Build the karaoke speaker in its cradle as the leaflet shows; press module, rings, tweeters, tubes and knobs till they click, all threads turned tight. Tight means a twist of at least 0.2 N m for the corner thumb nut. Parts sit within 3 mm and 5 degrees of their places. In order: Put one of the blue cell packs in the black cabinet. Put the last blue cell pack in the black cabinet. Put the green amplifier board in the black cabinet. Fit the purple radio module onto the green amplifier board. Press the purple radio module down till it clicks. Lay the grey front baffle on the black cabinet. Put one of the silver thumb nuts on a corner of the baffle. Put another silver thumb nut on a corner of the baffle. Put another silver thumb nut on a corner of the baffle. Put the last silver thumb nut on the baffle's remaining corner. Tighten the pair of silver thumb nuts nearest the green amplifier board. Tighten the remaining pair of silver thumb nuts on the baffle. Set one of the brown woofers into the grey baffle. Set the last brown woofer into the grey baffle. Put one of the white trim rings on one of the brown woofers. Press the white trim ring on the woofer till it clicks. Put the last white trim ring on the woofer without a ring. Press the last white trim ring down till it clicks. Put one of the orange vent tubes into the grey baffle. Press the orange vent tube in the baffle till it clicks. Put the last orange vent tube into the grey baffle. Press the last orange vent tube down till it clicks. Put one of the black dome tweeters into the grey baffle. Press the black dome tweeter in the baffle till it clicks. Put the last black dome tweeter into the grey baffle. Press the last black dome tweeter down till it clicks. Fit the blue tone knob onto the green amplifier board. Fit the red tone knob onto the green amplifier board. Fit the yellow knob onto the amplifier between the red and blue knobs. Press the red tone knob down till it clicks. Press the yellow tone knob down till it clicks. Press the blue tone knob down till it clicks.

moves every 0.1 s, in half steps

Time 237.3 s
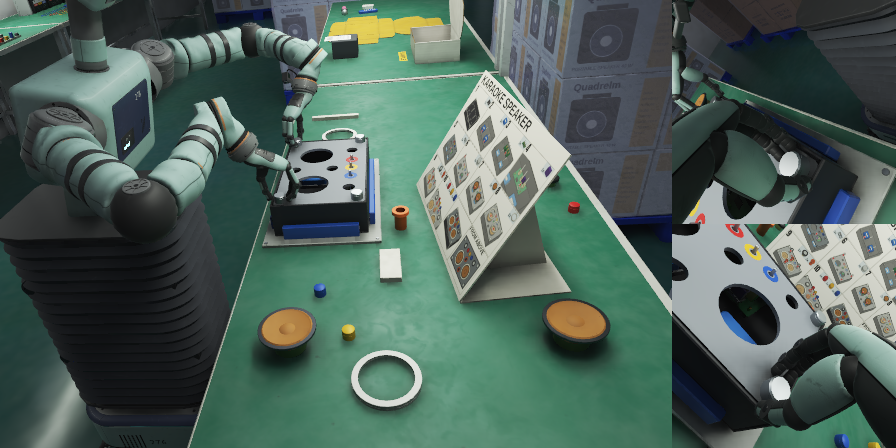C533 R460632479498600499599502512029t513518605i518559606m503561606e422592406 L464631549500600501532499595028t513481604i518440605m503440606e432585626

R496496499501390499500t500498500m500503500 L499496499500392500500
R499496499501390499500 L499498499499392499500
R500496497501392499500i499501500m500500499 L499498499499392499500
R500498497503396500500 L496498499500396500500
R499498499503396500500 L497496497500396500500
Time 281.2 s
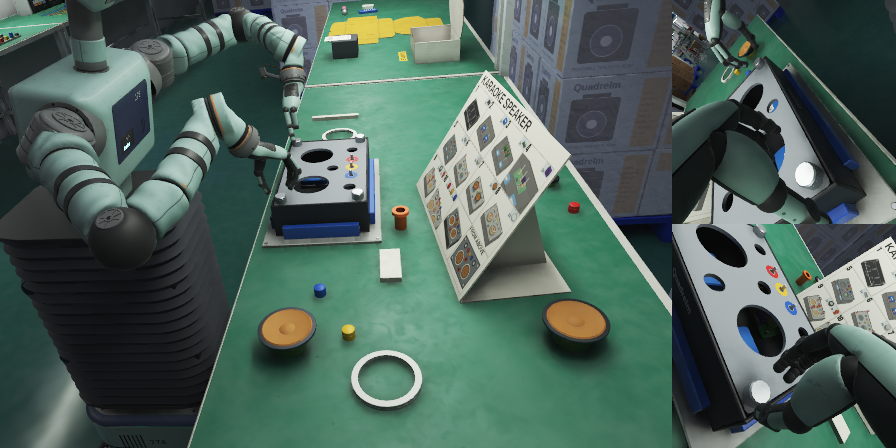C533 R460626478500600500591500541033t513517604i518563605m503562605e414599400 L463625548500600500496500600060t512510603i513411604m505464564e426576632

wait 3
Ri499500500
Rt500495501i499506501m500494497
Rt500486501i497515501m501482486
Rt500478500i496522499m502475469
Rt500478498i496519497m502484468
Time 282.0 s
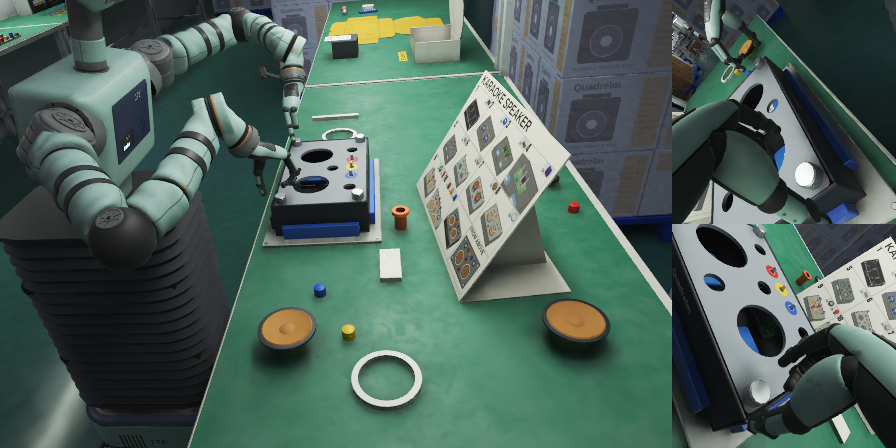C533 R460626478500600500591500541044t512504606i515577606m504543589e414599400 L463625548500600500496500600060t512510603i513411604m505463563e426576632

Rm501494475
Ri499505499m500498489
Rm500499494
hold
hold
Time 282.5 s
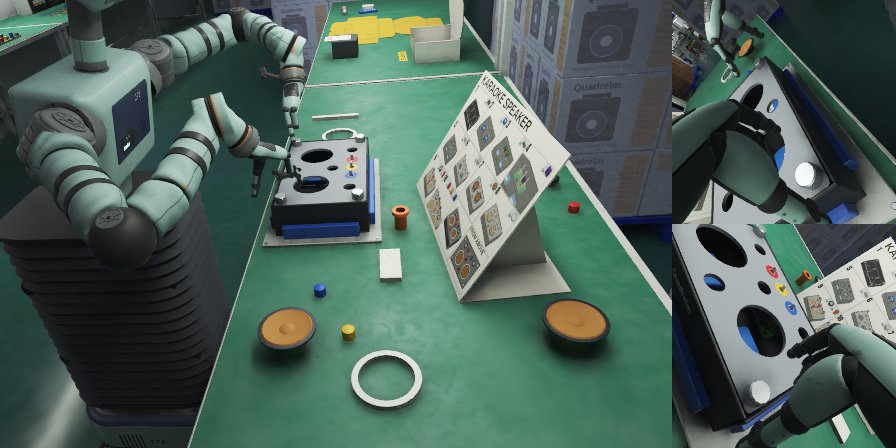C533 R460626478500600500591500541061t512489603i513589604m505536563e414599400 L463625548500600500496500600060t512510603i513411604m505463563e426576632

Rm500500499
hold
R501498499501502501500t500503501i500498501 L500498497499498501500t500493501i500508501
R521498492510510504500t500508501i499492501 L514496483499488507500t500487501i500513501
R545500481523520508500t500511501i499489501 L531496464499476516500t500485501i500515501
R571498465536532511500t500512500i500489500 L552496442495462523500t500487500i500514500
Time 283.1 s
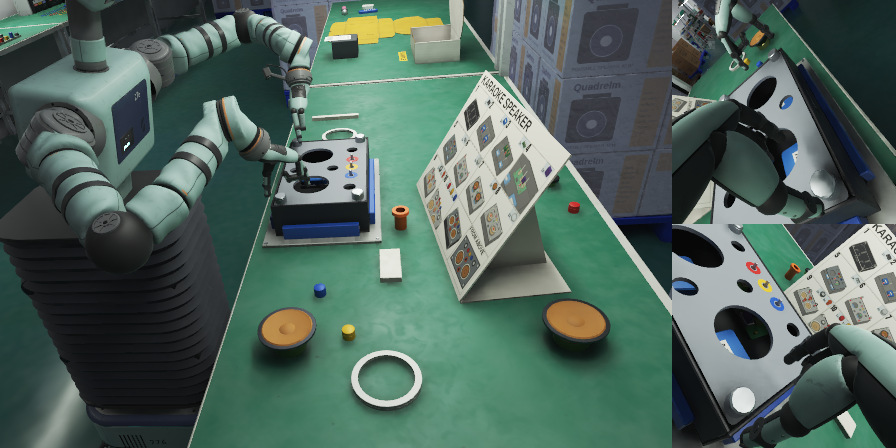C533 R467626476496599513595500531046t513499605i512579605m505536563e413601399 L468625543491600499483500599039t512497605i513426605m505463563e429576629

R592496454547540511500t500511500i500488500 L567496426492450529500t500488500i500513500
R600506451551544507500t500512500i500487500 L572496420490444531500t500494500i500505500
R599520453552548502500t500503500i500498500e488562513 L574496418485442530500t501482498i501516498m500500498e548504428
R592534457551546498500t501512499i501490499m500500499e487574523 L574496418480440528500t500497500i500503500m500500499e541504429
R582544462548540496500t500501500i500497500m500501500 L574496421477440525500t500501500m500500501
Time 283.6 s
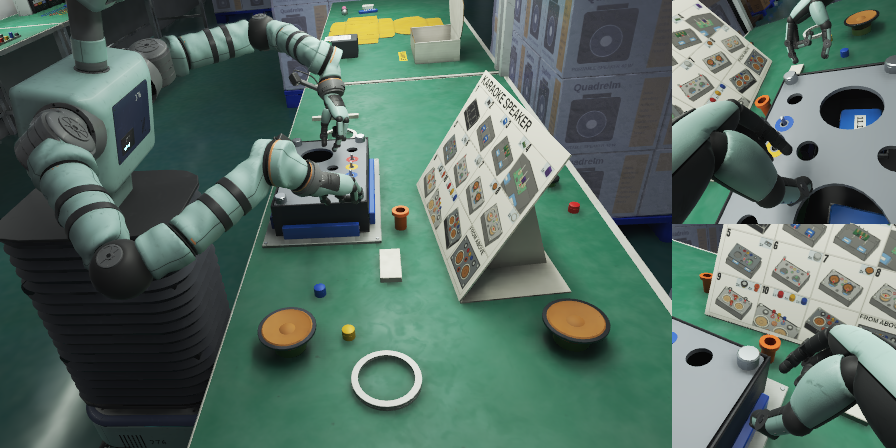C533 R495631465505581558600501490025t513513604i513565605m505537562e409613401 L489625519469592474435499576017t513482604i513440605m505464561e443577610

R563540471537532493500t500503500i500496500m500500501 L572496420474440522500t500504501m500500501
R540532480524524492500t500506500i500494500m501500500 L571498421472440521500t500501500
R519518491513514495500t501521495i502479495m500500498 L568498424471442517500
Rt500502500i500498500m500500499 L561498429469446512500i500499500
Rt500495501i500508501m500500501 L548496443475456507500
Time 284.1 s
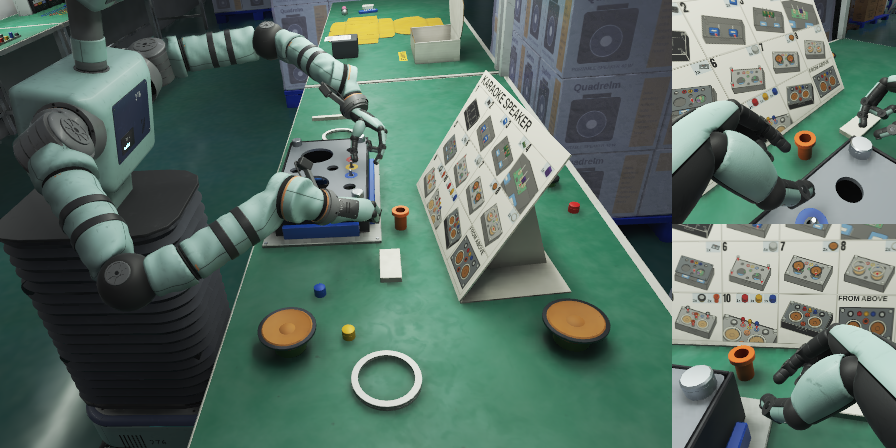C533 R503637461517571569597501476010t513523603i513554604m505537561e407622405 L508624497477575438406499534021t513484604i513437605m505464562e450579592

Ri499512502m500500501 L533496462483468503500e508486450
L518496481490484502500e505490469
R499496501t500498500 L504498496496494499500e501502490
hold
hold
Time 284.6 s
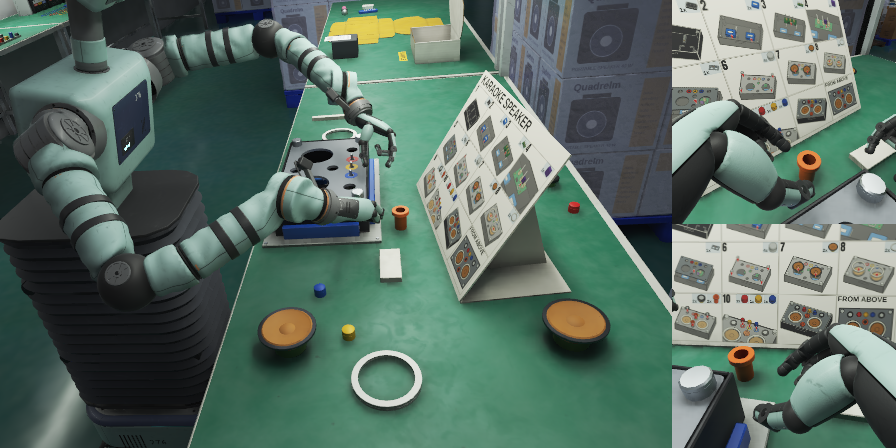C533 R503637461517571569597500476021t513516604i513563605m505537562e407623405 L512624493483570431403500524022t513484604i513437605m505464562e451577586

R497496503
hold
R497496503 L496496502
L494496503
R497496503
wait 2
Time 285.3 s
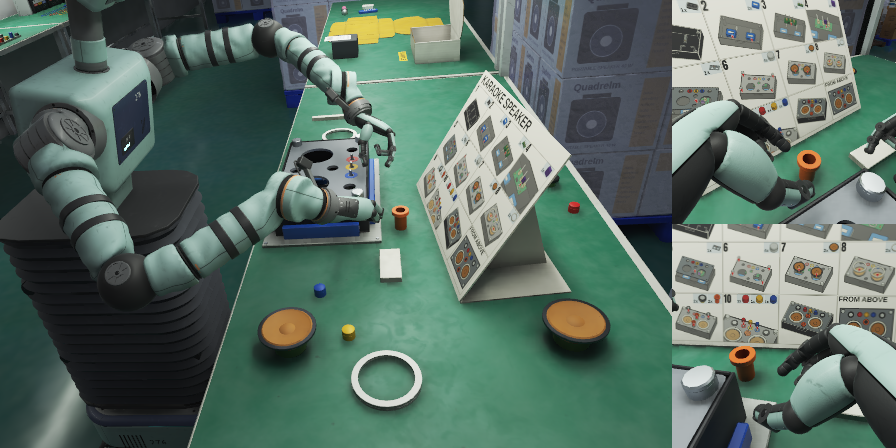C533 R503637461517571568597500476021t513516604i513563605m505537562e407623405 L511624493483570431403500524022t513484604i513437605m505464562e451576586

B500499499
B498494491
B496485475
B493475459
B490466446
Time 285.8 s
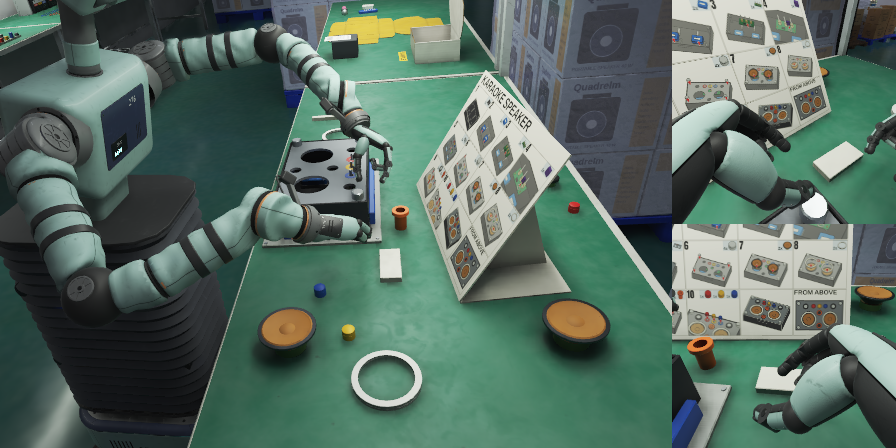C533 R495637440523571566594500467021t513516604i513563605m505537562e397623395 L506624472477570432405500533022t513484604i513437605m505464562e453576572

B488461439
B487460436
B488462439
B490468447
B492476460
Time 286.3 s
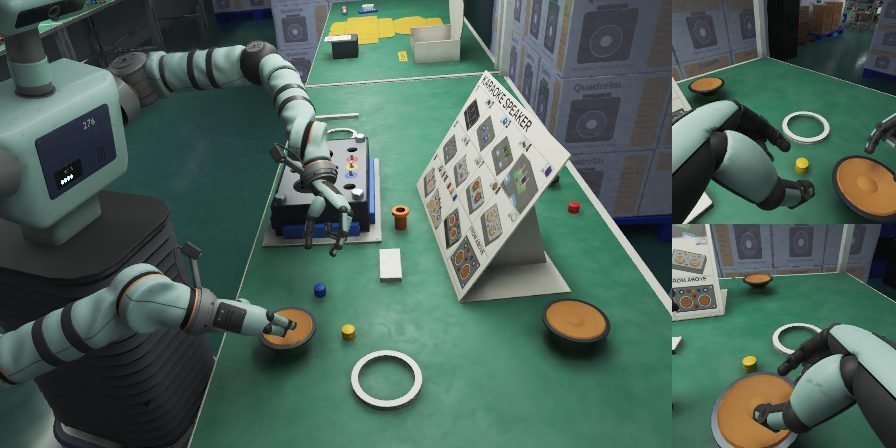C533 R464637389537571560585500447021t513516604i513563605m505537562e359623368 L482624417463571440415500553022t513484604i513437605m505464562e454576527

B495485476
hold
hold
hold
hold
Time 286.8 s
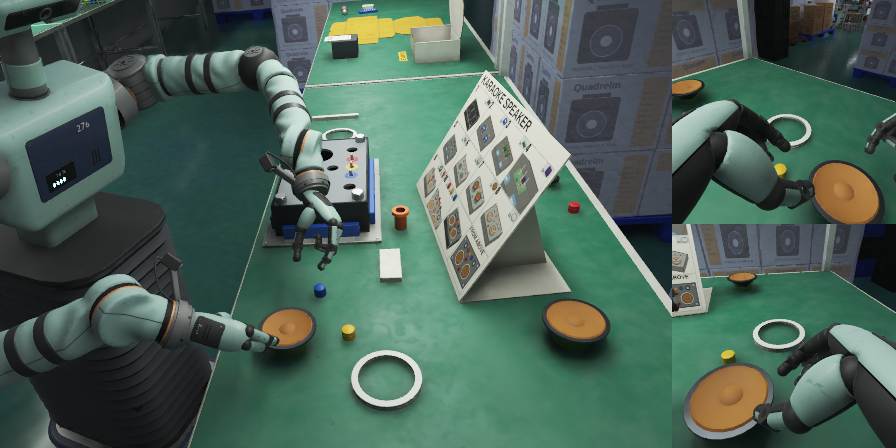C533 R461637385539571559583500445021t513516604i513563605m505537562e351623364 L479624413461570440416500555022t513484604i513437605m505464562e453577519

hold
hold
hold
hold
R499522501 L496518502
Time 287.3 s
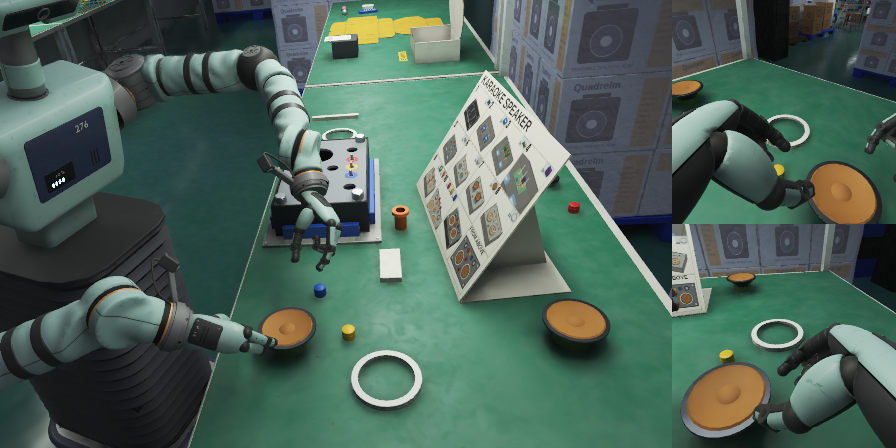C533 R460638384539571559583500445021t513516604i513563605m505537562e351623364 L479625412461570441416500555022t513484604i513437605m505464562e453576519

R496546499 L493538499
R497552500 L491556495
R499542504 L490564493
R503522511 L488566495
R509504517 L491560497
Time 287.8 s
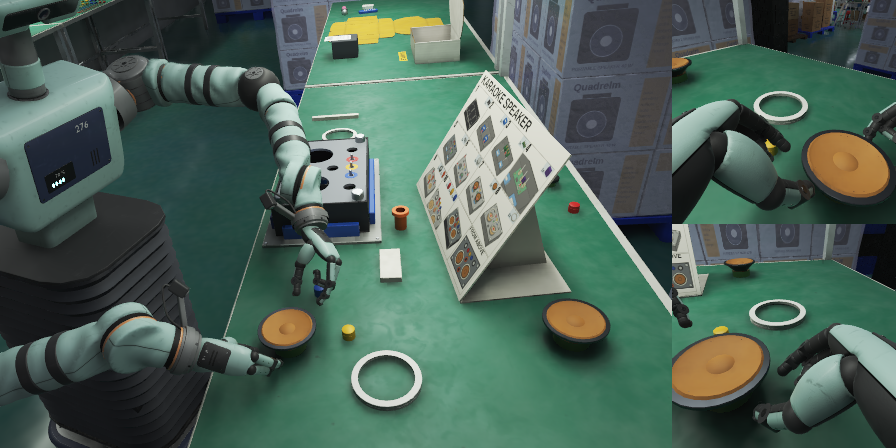C533 R461649385539571559583500445021t513516604i513563605m505537562e350628367 L477642410461570441417500555022t513484604i513437605m505464562e452586515

R511496521 L493548499500500500500
R509494519 L493532499
R505488513 L491516495
R500480506 L487502488
R499470501 L485496486
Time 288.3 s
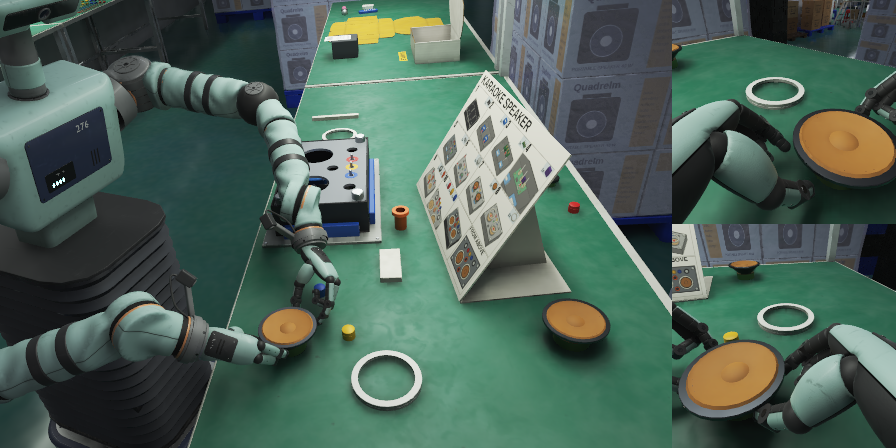C533 R463646388539571559583500445022t513516604i513563605m505537562e352628368 L476649407461570441417500555022t513484604i513437605m505464562e450593512

R499462501 L484494488
R499458501 L488488495e497492486
R497460503 L494480500e500486494
R499474504i500499500 L494468503
L494460503
